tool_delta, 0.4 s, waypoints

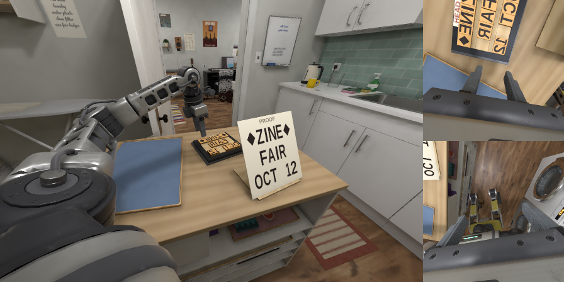R 299 -15 -21, 0 100 0, 71 0 -71, 110. L -45 269 517, 14 99 8, 47 0 -88, 45. Base. Head 45 32. Camera 414, 0 52 85, 100 0 0

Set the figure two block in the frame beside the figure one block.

R500500500 L409475481499486500500 E500500
